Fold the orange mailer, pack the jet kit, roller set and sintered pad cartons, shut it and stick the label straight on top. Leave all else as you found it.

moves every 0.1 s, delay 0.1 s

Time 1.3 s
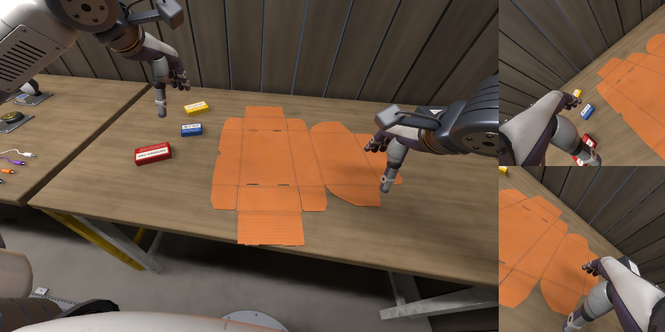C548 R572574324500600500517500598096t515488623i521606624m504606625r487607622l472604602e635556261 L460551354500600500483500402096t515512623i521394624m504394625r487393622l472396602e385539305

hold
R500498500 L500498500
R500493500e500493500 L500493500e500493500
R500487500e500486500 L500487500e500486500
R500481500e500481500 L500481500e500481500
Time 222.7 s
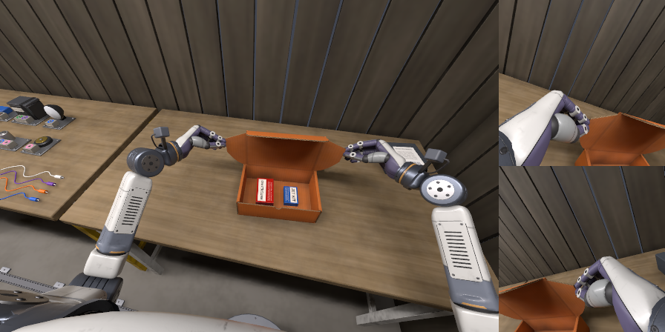C548 R575597355416539538534483592000t514544624i521554626m504551625r487548622l472550610e606617239 L480597368591539516510516402000t514460625i521451625m505450625r487449622l473447610e415624268

R488502485502505500500t501508498i500494498 L509502482502495499500i501499500
R486502486502505500500t501509497i500494498 L510502483502495499500t501495499i501500500m500502500r500504500l500504500
R484502487501505500500t502510496 L512502484501495500500
R484502489501505501500t502510496i499492497m501497499 L514501486501495500500
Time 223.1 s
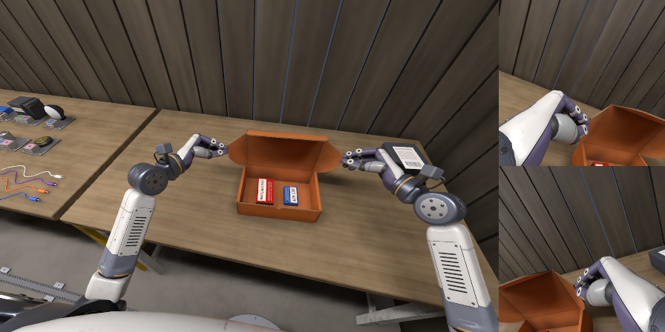C548 R570597348420538546542480589000t515546624i521553626m504551625r487547622l472549609e600622229 L483597359589537525519520404000t514460624i522452625m505451625r487451622l472449610e423629256

R484502491501505501500t502508497i499493498 L514501487501495499500
R482502493502505500500t501504498i499495498m500498499 L515501488501495499500e517505484
R481501494502505500500t501504499 L517501490502495500500e510502487
R481502496502505500500m500498499 L517501492503495500500t500496498e510502488
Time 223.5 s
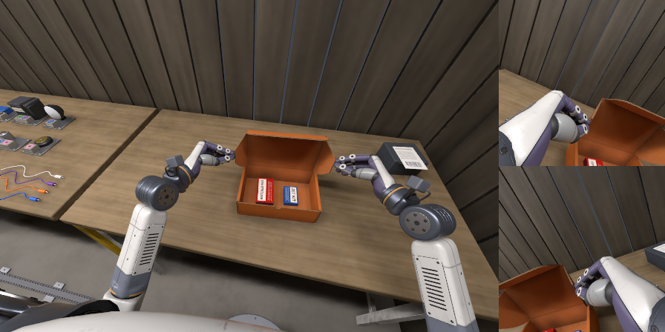C548 R563597345424536554549478584000t514545623i521554626m504551625r487547622l472549609e589627226 L489597354587536533526521406000t514460624i522451625m505451626r487453622l473451610e430631250

R481501498502505500500 L517500493502495499500e514503490
R486501499502504500500r500502500l500501500 L514500495501496499500e512502493
R493500500t502506498i500494498r500504500l501504500 L507500498501498500500i500498500m500500499r500496500l500496500
Rt502508497i500493498
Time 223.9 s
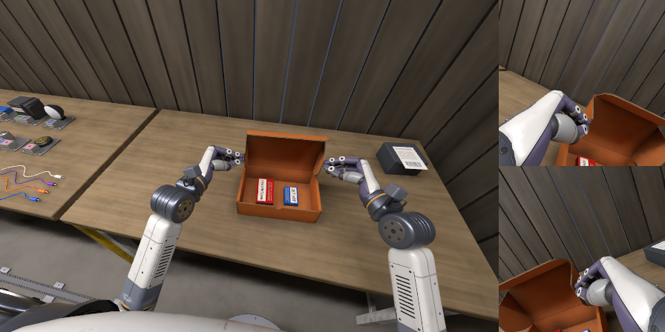C548 R556598344428535560554476580000t514545624i521554626m504551625r488548622l472549609e580630224 L495597352585535540533524409000t514460624i522451625m505451625r487453622l473451610e434632246

Rt502509497m500497499 Li500499500
Rt502509496i499492497m500497498l500501500 Li500499500
Rt501506498i499494498m500498499
Rt501501500i499496499m500499500
Rt501501499i500497499m500499500 L501501500
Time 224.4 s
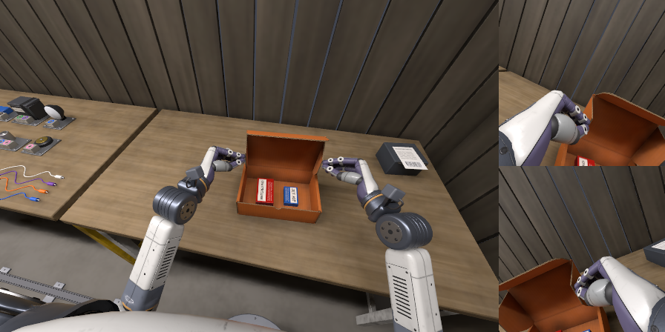C548 R556597344427534560554476580000t514545624i521553626m504551625r487551622l473553609e580630224 L495597352585535540533524409000t514460624i522451625m505450625r487449622l473447610e434632246

Rt501501499
R500501500t501501499
Rt501503499m501499499
hold
R500500500499499500500t501502499 L500500500499501500500i501496501r500499500
R506498500495494500500t500495501i500504501m500506501r500507501l499506501 L496498502496507501500t500503500i501490502m499493501r500493501l499494501e470494520
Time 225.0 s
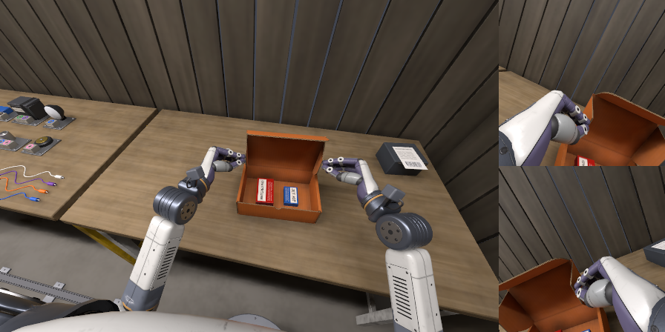C548 R556598344427535559554476580000t515544624i522553626m504551625r487551622l473553609e580630225 L495598352585535539533524409000t514460624i522451625m505450625r487449622l473447610e434632246

R513496500491488501500t500481501i501515501m499517501r499518501l498518501 L490496505492513501500t500516501i501480502m499484501r500483501l498484501e447486536
R521497503491485502500t500476501i501523500m500525500r500521500l499521500 L481497509491516500500t500526501i501474501m500474502r500479500l499477500e436477539
R528499506492484503500t500476500i500520499r500521499l501519499e552473515 L475499512491517499500t501522500i501478499m500481500r500479499l501481499e435468534
R531498511493483503500t500486500i498515498m500512500r501512499l501511499e542473521 L473498517492517499500i500482497m500487499r500487499e442463534
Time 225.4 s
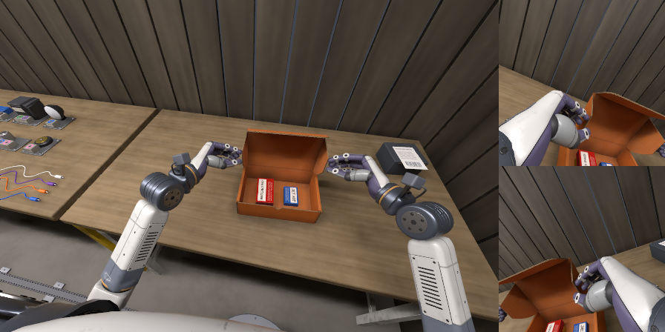C548 R561597344419539544542485590021t515530625i522566627m504566626r487566623l471568611e596624228 L491597353590538522517515403022t514473625i522435627m504436626r487435623l471432611e416627258

R530497516493483503500i498505499m500505500l501507499e530476530 L475498523492517499500i498492498l501494499e457464535
R525498524493483504500i499501500r500502500 L480499531492517498500t500501500i498498499e478471540
R520499531494483504500 L487499536493517497500i499502500
R510499534494483504500i500499500 L499498536493517497500t500499500
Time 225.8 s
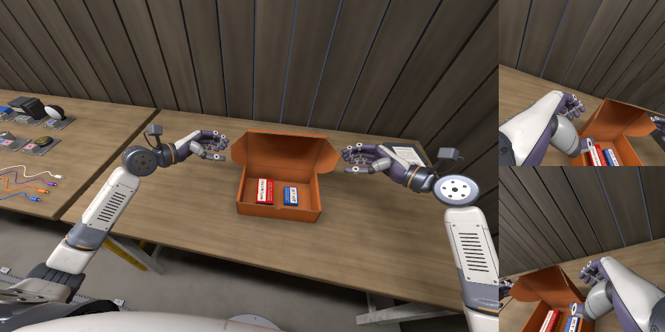C548 R573596350409538518518497598048t515516625i521579625m504578626r488578622l472580609e610614242 L481596362592538494492503400049t514485624i521419625m504423625r487422622l473420609e398612274

R500499534494483504500 L509498533493517497500t501499500i500502500
R490500529494483504500 L517499525493517498500
R484500522494484504500 L522500517494518498500
R481499512495484504500 L522499507494518497500
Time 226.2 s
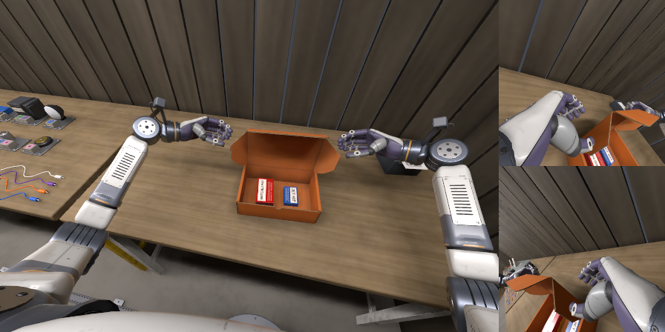C548 R574595362406532490492506599048t515516625i521578625m504578626r487578622l472580609e609605265 L483595375589532466467494406047t515485624i521422625m504423625r487422622l473420609e406607294

R482499502496484504500 L519499498494516497500
R485499494497487503500 L513499490496512498500
R487499489497490502500 L510499486497509498500
R487499489498492502500 L510499486498508499500
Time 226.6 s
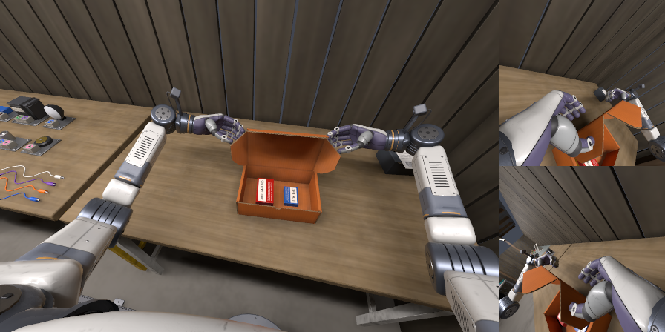C548 R566595363410525465467511594048t515516625i521578625m504578626r487578622l472580609e603599278 L491595373578524442443489418047t515485624i521422625m504423625r487422622l473420609e417603305

R485500491498493501500 L512499487498507500500
R484500493499494500500 L513500488499506500500
R483499493501495499500 L514500489501505500500
R483499494502498499500 L516499490502503500500
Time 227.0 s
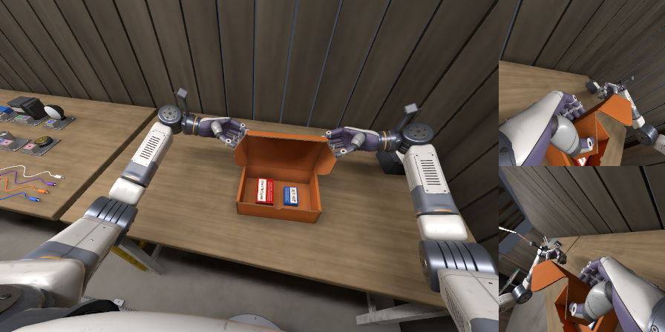C548 R559594358413523455457512590048t514515625i521578625m504578626r487578622l472580609e601600279 L496594367572522434435488425047t515485624i521422625m504423625r487422622l473420609e420604306

R484500495504500500500t502501500 L515499491504501500500
R488502491509500499500 L509502488509500499500t501499500
R492504486514500498500t502501499 L503504484514500498500
R495505483516500498500 L499505482517499498500t500498501
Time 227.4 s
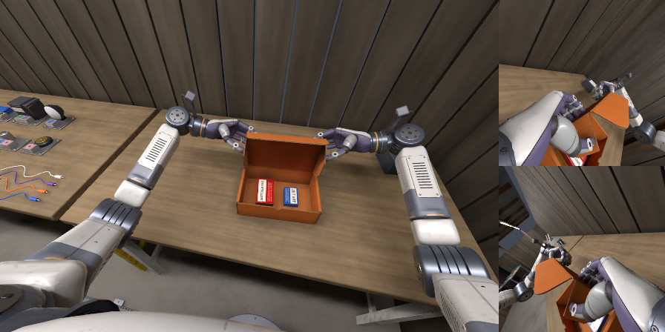C548 R554595355415529457456504590048t515515625i521578625m504578626r487578622l472580609e600605275 L501595362571528435433496425048t515485624i521422625m504423625r487422622l473420609e420607302

R497506482517500498500t500502499 L499507482517499498500t500498501
R497508483517500498500t500502500 L499508483517500497500
R497509485517500498500 L500509484517500497500t499498500
R497510486517500498500 L500511485516500498500
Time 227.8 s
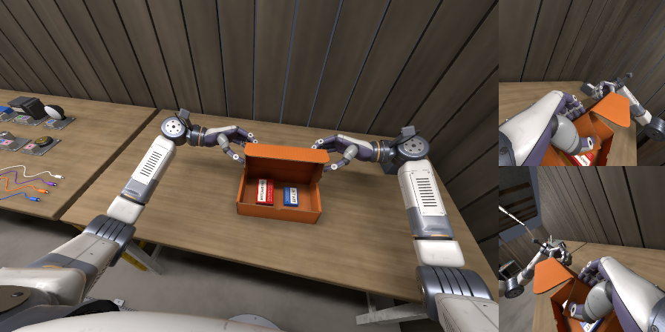C548 R552598348416542466456483588048t516515624i521578625m504578625r487578622l472580609e600611266 L501598356572541445434518427047t516485625i521422625m504422625r487422622l473420609e417613294

R496511486516500498500t499502500 L500512486516500498500
R496512486516500498500 L500512486517500497500
R497513488517500498500 L500512487517500498500i500500501
R497513488517500498500t498503501 L500513488517500498500
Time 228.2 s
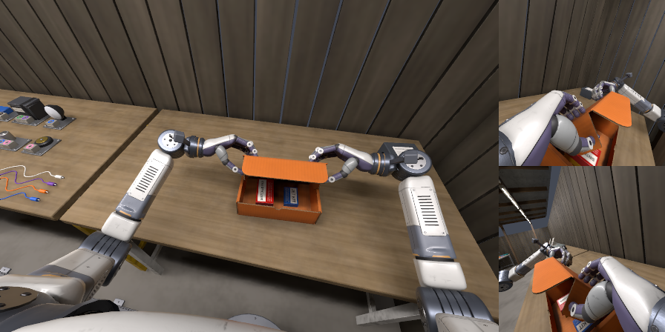C548 R551603343417552478455463581048t516515624i521578625m504578625r487578622l472580609e598617258 L500603350574551457435538434047t516485625i521422625m504422625r487422622l473420609e415617286

R497513489517500498500 L500514488517500498500t498497499m501500500
R498514489516500498500i501499500 L499514489516500497500
R498514491515500498500 L499514490515500498500
R498509495510500499500 L500509494509500499500i500501500m500500501
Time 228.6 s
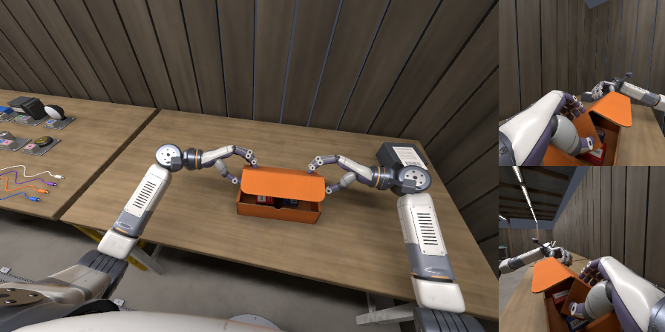C548 R550609338419559492453445569047t515516625i521578625m504578625r487578622l472580609e595621250 L500609345576558471437555445048t515484624i521421626m504422625r487422622l473420609e416622277

Rt499502499i500499500 L501504499
Li500502499
L501501501500501500500t500497500
hold
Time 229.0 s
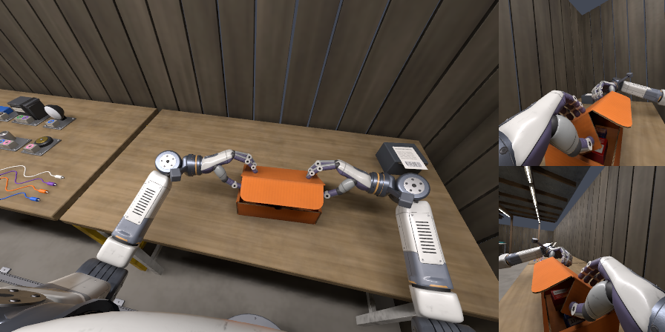C548 R550610337420559496453441566047t515516625i521578625m504578625r487578622l472580609e595622249 L500610344576559474437558448048t514485624i521422626m504422626r487422622l473420609e416622276

Ri499499500 L501501500500500500500
Lt500497500m499501499
hold
R500501500499499499500t499496500i500505500m500506500r500506500l500506500 L500501500500501501500t500503500i499495500m499494499r500494500l500494500
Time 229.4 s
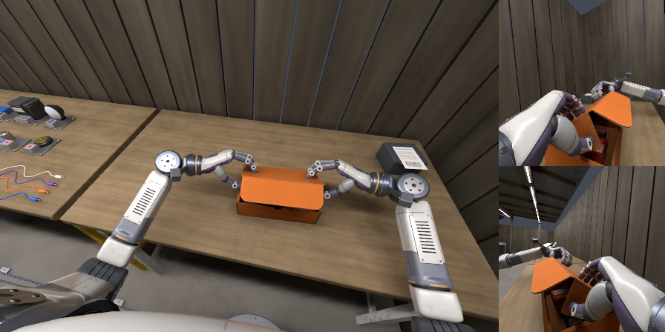C548 R550610337420559496453441566048t515516624i521578625m504578625r487578622l472580609e595622249 L500610344576559474437558449047t514484624i521422625m504422625r487422622l473420609e416622276

R501500499497495494500t499482500i500519500m500518500r500517500l500513498 L499500500499504506500t500507500i499492500m500491500r500492500l500492500
R502500499495492489500t500469497i500529498m500526500r500523500l500521494 L497499500498508512500t501508500i499492500m500491500
R503500499496491487500t501469495i500520499m500522500r500519500 L496500499500510514500t501507500i500495500m501497500l500498500
R504502497500491486500t501483497i500508499m500512499 L497502498503509513500
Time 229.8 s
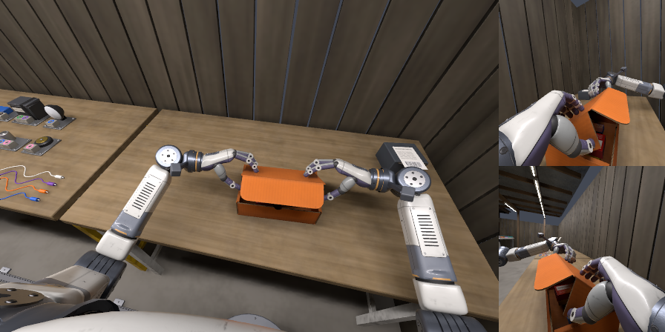C548 R551611336427567486442450564092t514493624i521601625m504599626r487598622l472598606e600617254 L498610344566567467427550454063t515491624i520413625m504413625r487414622l472412609e413617284

R504504495504492486500t501498500i500501499r500507499l500504498 L497505497507508512500t500501500
R503508494508494488500t501505502 L498508495511506510500t500499500m500503500
R502512493512496490500 L498513494514504507500i501502500m500504500
R501516492515498492500t500503501 L498515493517503504500m500505500
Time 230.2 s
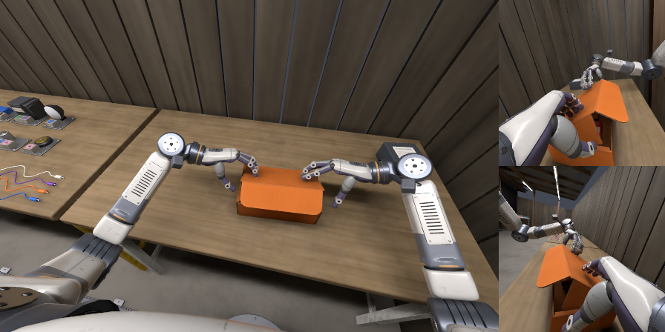C548 R553613335442580484428458555096t515485622i521603625m504606625r487606622l472604603e603614256 L497613343552579469416542466066t515493624i521412625m504411625r487414622l472412609e411614287

R501517493517499494500 L498517493518501502500i500503500
R502517494516499496500 L499517494516499501500m500506500
R502511496510499495500 L500512495511494504500i500503501
R502501500503499494500 L500503496504489507500m500506500
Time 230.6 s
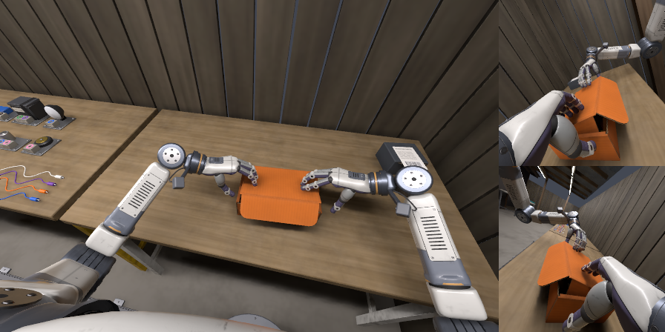C548 R554621332451587504422454542096t515488623i521601626m504607625r487607621l472604602e603618247 L496620341548587491414546478064t515492624i521414625m504412625r487414622l472412609e407617279

R501481508500498494500 L501494498495488507500i500501500
R499464515499496494500 L502488501489489505500m499505500
R496456520499495492500 L502485503486490505500
R492458524499494491500 L502485503486490505500i500499500
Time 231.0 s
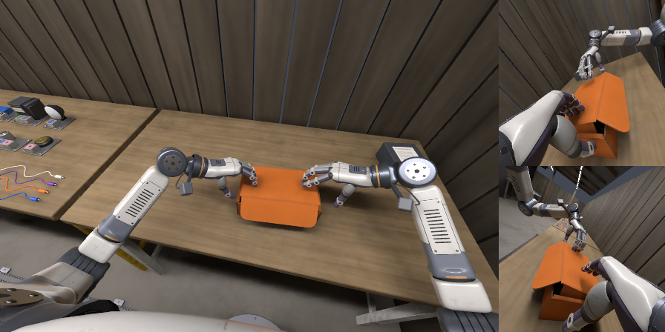C548 R554611336460591502416462538096t515488623i521601626m504607625r487607621l472604602e606610260 L497617340541591491415534460061t515492624i521415625m504417625r487414622l472412609e407615282

R484469530500494491500 L502484504486490506500m500501500
R476481535500494491500 L503484504486490506500m501500500
R472491538499494490500 L503484506486491506500m501499500
R471498539499494490500 L503484507486492507500m500498500
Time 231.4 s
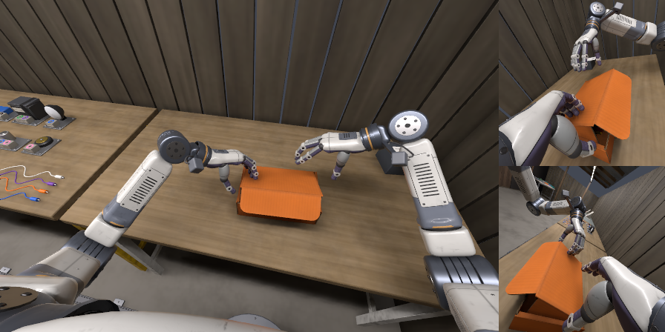C548 R547600350473596498408475530096t515488623i521601626m504607625r487607621l472604602e600599282 L498610341535591477420516442061t515492624i521415625m504418625r487414622l472412609e410611292

R471509537500493491500 L504484508486493507500m500497500
R471518535500494491500 L504484509485493507500
R474526532500495492500 L504484510485494507500
R477531528500496494500 L505483510485495507500
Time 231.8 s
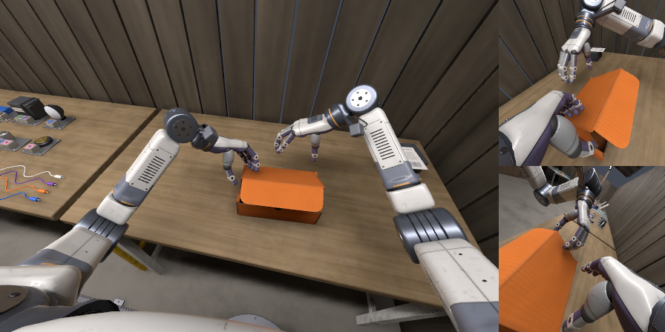C548 R535605366487599494403489522096t515488623i521601626m504607625r487607621l472604602e586589296 L499603344529587461426494433062t515492624i521415625m504415625r487414622l472412609e416604303

R484539518501498497500 L507479506486495508500
R491545506 L512477499489496508500
R497548494 L527483489496496506500
R499543488 L541490481504495504500
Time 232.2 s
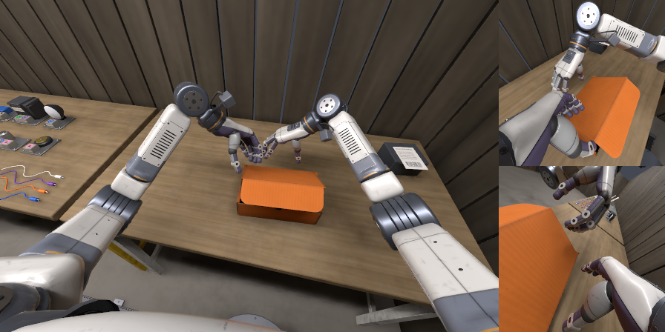C548 R530619372492600494402493519096t515488623i521601626m504607625r487607621l472604602e581590298 L502595345523582447432475431062t515492624i521415625m504415625r487414622l472412609e423598311

R500526491 L547494477508495503500
R499510496500500500500 L545494478508496502500
L527496487
R500500500 L509499496
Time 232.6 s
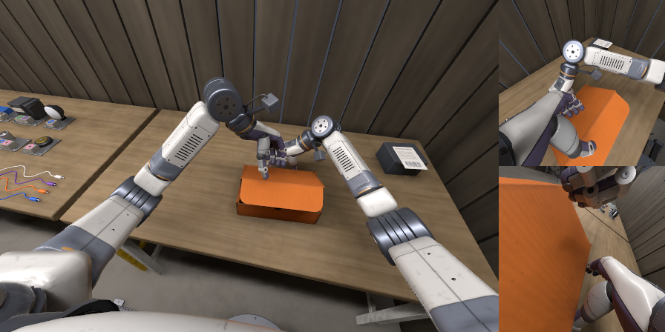C548 R529631369492600495402493519096t515488623i521601626m504607625r487607621l472604602e580597294 L522592336522587456439478424062t515492624i521415625m504415625r487414622l472412609e436597316

hold
hold
R500500500
hold
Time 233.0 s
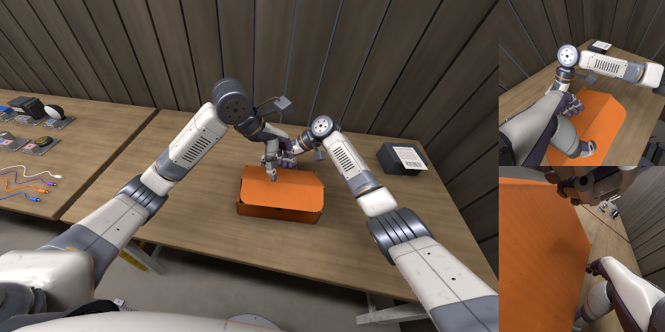C548 R529631369492600494402493519096t515488623i521601626m504607625r487607621l472604602e581597294 L523592336522587457439478424062t515492624i521415625m504415625r487414622l472412609e436597316

hold
hold
hold
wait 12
L499508494508498498500
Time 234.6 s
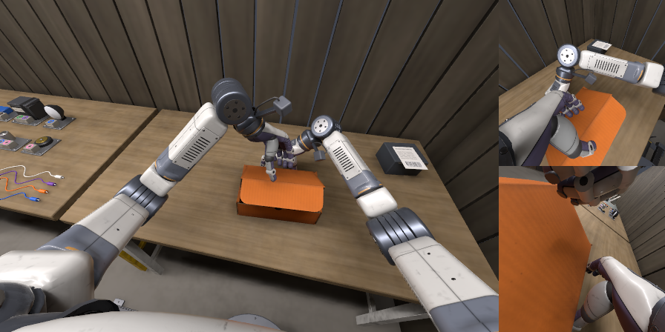C548 R529631369492600494402493519096t515488623i521601626m504607625r487607621l472604602e580597294 L522592336522587456439478424062t515492624i521415625m504415625r487414622l472412609e436597316

L497515489515497496500
L496517486517497495500
L497517487517498494500
L498516491516497494500
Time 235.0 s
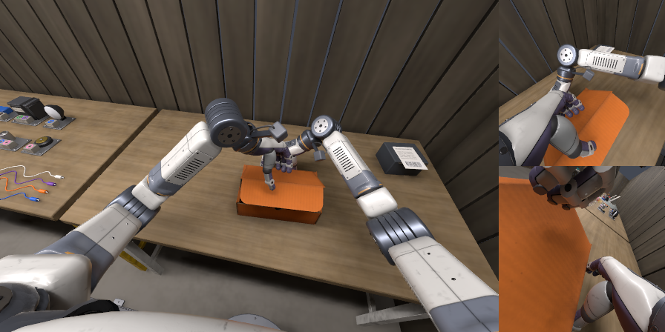C548 R529631369492600494402493519096t515488623i521601626m504607625r487607621l472604602e580597294 L522598332529593476441498419062t515492624i521415625m504415625r487414622l472412609e428605308

L497513496514496493500
L497512499513496492500
L497513501513495492500
L498513504511496493500
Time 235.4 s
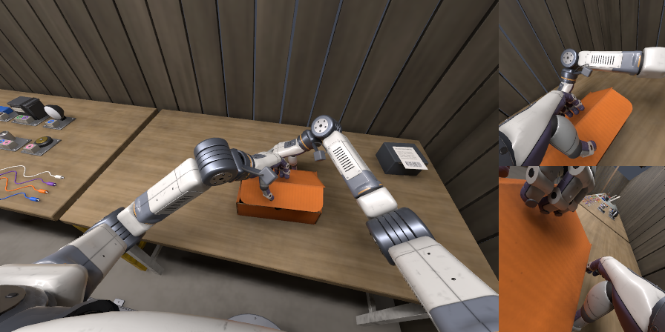C548 R529631369492599494402493519096t515488623i521601626m504607625r487607621l472604602e580597294 L521603332540592498447522418063t515492624i521415625m504415625r487414622l472412609e420612296

L499512508508497494500
L501511512504498496500
L502511514501499499500
L503509516497501502500t499497500
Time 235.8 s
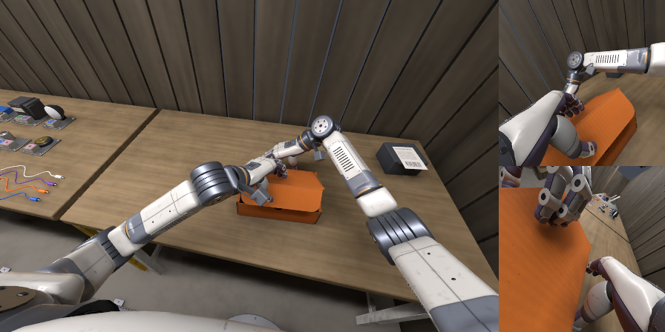C548 R529631369492600494402493519096t515488623i521601626m504607625r487607621l472604602e580597294 L521608336546588509452533419065t516494624i521415625m504415625r487414622l472412609e417615291

L504508515496502504500
Ri501505498 L502511507504502501500t498495500
Rt502499500i501506498 L499515497512502498500t497494500
Ri501507498 L498515492513501500500t497493501
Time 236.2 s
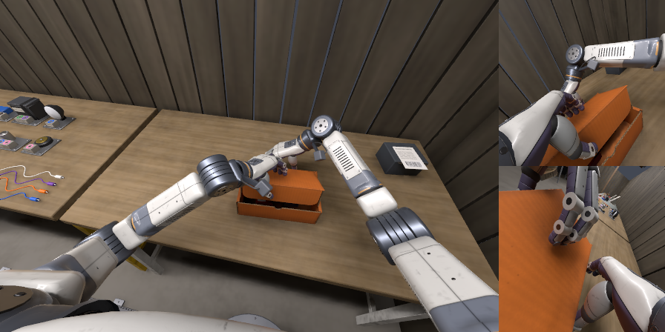C548 R529631369492599494402493519096t514488623i520602625m504607625r487607621l472604602e580597294 L522612339545589509449534421066t517496624i521415625m504415625r487414622l472412609e415615290

Ri501507498 L500512494510499504500t496493501
Rt503500500 L501508497506499504500t496494500
Ri502503499
hold
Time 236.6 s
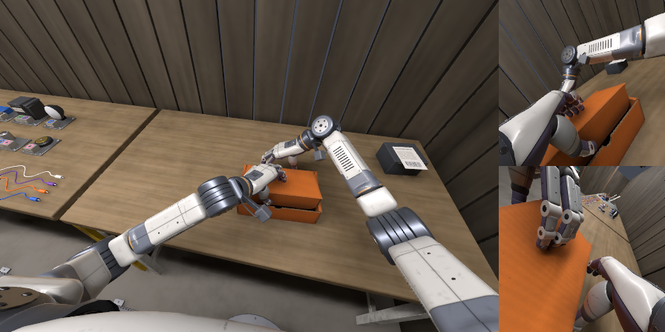C548 R529631369492599494402493519096t514488623i521607624m504607625r487607621l472604602e580597294 L521616337541589520448541425063t516492625i521415625m504415625r487414622l472412609e415617286

Rt503500500 Lt496495500
Rt502510502i501495501m500494500r500493500l500496502 L500501501500499500500t496502500i500494500m500494500r500494500l500495498
Rt501517502i500487502m500487500r500487500l500491505 L501500501498498504500t496505500i500492500m500492500r500492500l500493498
Rt500516501i500485501m500487500r500487500l500492504 L501499500495497508500t496507500i500493500
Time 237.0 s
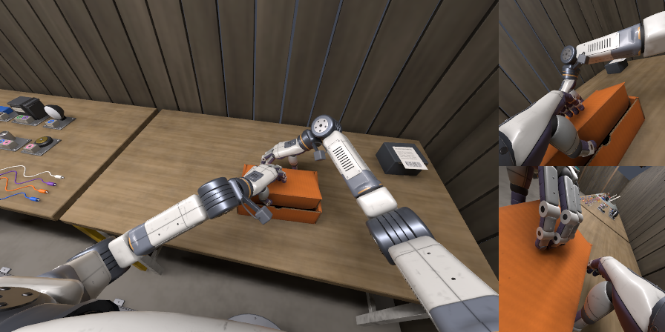C548 R529631369492600494402493519096t515492624i521605624m504603625r487603621l472602604e580597294 L521617337540589520449540424067t515493625i521411626m504412626r487411622l472410608e417617287

Rt500512500i500486501m500488500r500487500l500494503 L502498500493496509500t496505500l500497499
Rt500510499i501487500m500488500r500487500l501492503 L502498500493496509500t497503500
Rt500513500i501486500m500488500r500487500l501492502 L501500498494495511500m500499500
R501497500t500514500i501488500m500488500r500488500l500490502 L501503495494495512500
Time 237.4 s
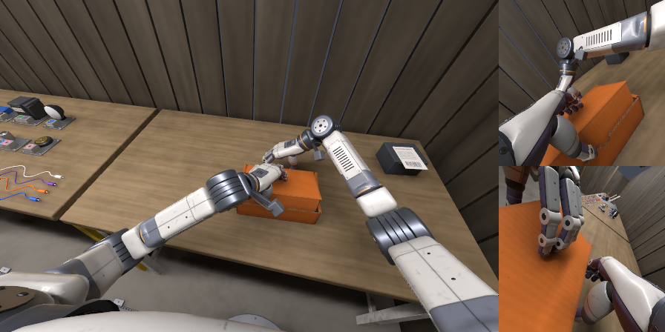C548 R529631369492599494402493519063t515509624i521588625m504587625r487586621l472592608e580597294 L521616337527595514449526418080t513501625i521407626m504407625r487406622l473406607e426616293

R504480506t500505500i500487500m500488500r500489500l500487500 L502506493496495511500t501499500
R509461512t500502500i500495500m500495500r500495500l500488500 L501511492499495510500t503499500
R515453510t500502500i500495500m500495500r500496500l500496500 L500514493502496507500m500503500
R520455503501501499500l500497500 L500515494505498504500i500502500m500505500
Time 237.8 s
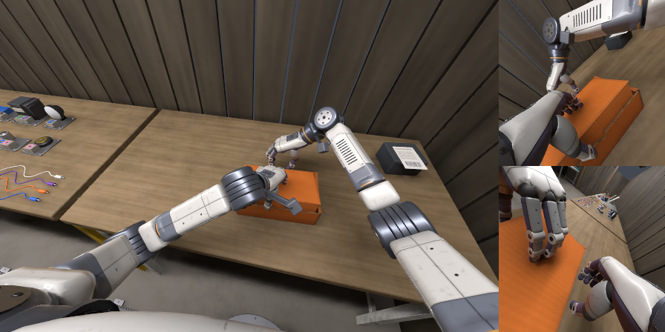C548 R531620372492600494402493519042t515518624i521575625m504575625r487574621l473577609e582590298 L521619334512599512452516414081t514500625i521405625m504403625r487406622l473406608e432617295

R524465498503505494500t500499500i500500501m500499500r500499500 L500515495506499501500
R526478496505509490500t501512498i500494499m500497499 L499513496506499500500m500506500
R528489494507511490500t500501500i500499500m500500501 L499508498m500506500
R531496492509512490500t501509499i500495499m500497500 L499502499m500507501
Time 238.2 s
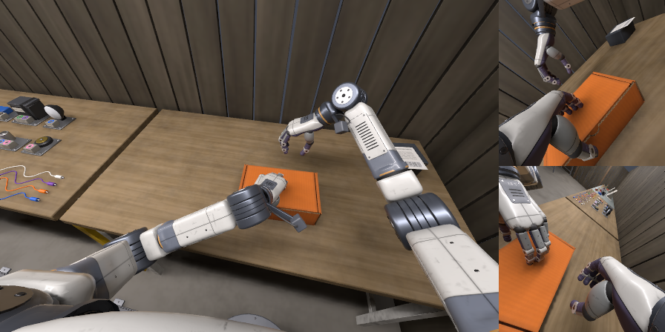C548 R543607371501600501404501528033t515524624i521571625m504572625r487573621l473575609e591588295 L521624333510597522454524415080t515500625i521406625m504403625r487406622l473406608e430619292

R535499491510512491500t500496501i500502501m500501501 L498486501500503501500
R536501491510511492500 L496472502500507501500m500506501
R537501490512511493500m500501500 L491473507499512500500m500499500
R538501490513510495500i500501500 L487482511499515500500m500497500
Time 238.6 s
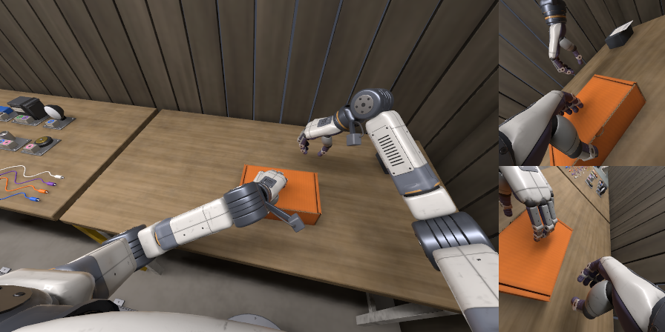C548 R558607368516598514411508545035t515523624i521572626m504572626r487573621l473575609e604592284 L520616333511597521448524418077t515500625i521407625m504410626r487406622l473406608e428615297

R539502490514510497500 L483489514499517501500
R539502490514510499500 L482493514499517501500m500498500
R539502489515510500500 L481495515499517501500
R539502490515509502500 L481496515499517500500
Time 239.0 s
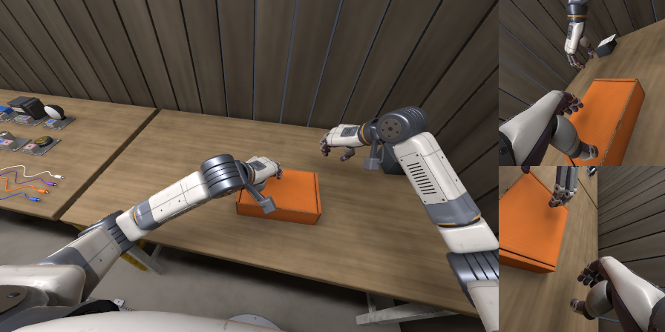C548 R576607364523592532419499559036t515522625i521573626m504572625r487573621l473575609e615597266 L513612339514598517429522433078t515500625i521407625m504407626r487406622l473406607e414606300

R537502490515508504500 L481497515499517500500
R536502491515508505500 L481497515499517501500
R535502491514508506500 L482496515499517501500
R534502491513508508500 L482497515499517500500
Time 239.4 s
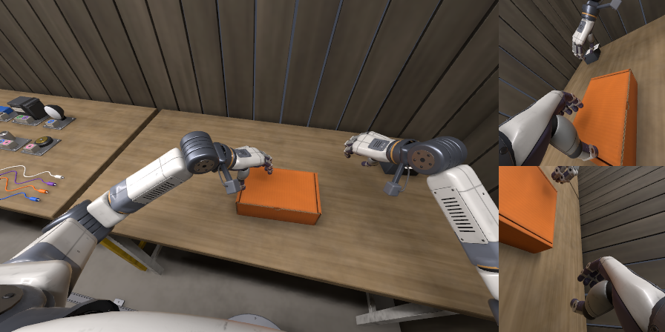C548 R592607360523584549428480567036t515522625i521573626m504572625r487573621l473575609e622600247 L505610346517598512414520454078t515500625i521407625m504407626r487406622l473406607e404598302

R533502492513508509500 L481497515499517500500
R531502493513507510500 L481497515499517501500
R530502493513507510500 L481496515499517501500
R529502493512508511500 L482497515499517501500
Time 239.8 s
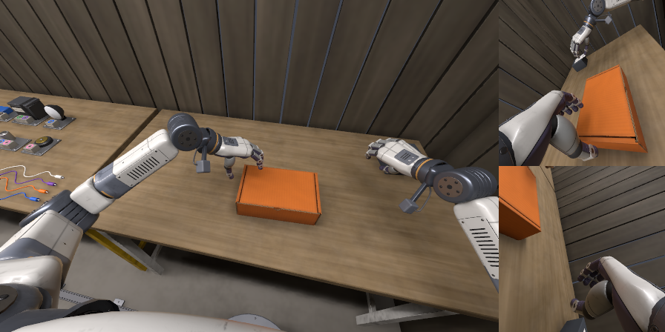C548 R606608357517576563440457568036t515522625i521573626m504572625r487573621l473575609e623602232 L497609352518598506404519477078t515500625i521407625m504407626r487406622l473406607e400592304

R528502493511508511500 L482497515499517501500
R526502494510507512500 L482497515499517501500
R526502494510507513500 L482496515500517501500
R525501494510508512500 L483497514500516501500
